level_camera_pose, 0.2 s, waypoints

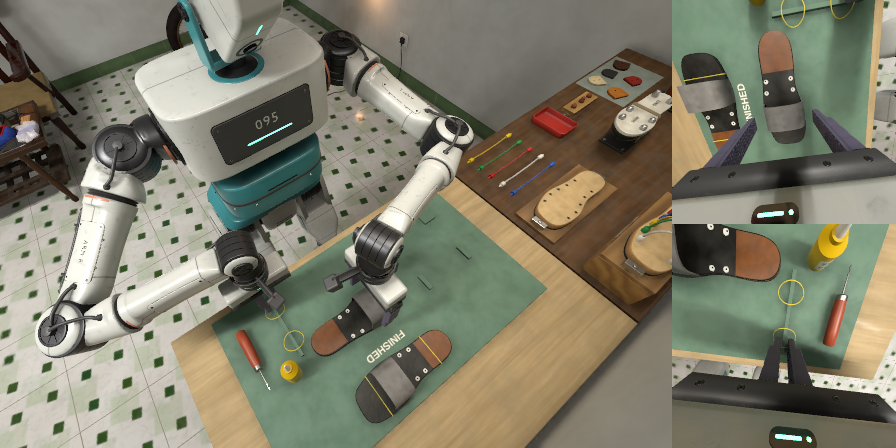R -187 723 239, 0 100 -1, -82 -1 -58, 12. L 44 695 236, 0 100 0, -57 0 82, 104. Base. Camera 781, -4 85 53, 100 5 0
R453681310500600499418499442012 L511674309500600500443500582104 B500500500

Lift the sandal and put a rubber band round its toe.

R453681310500600500418500442012 L510674308500600500443500582104
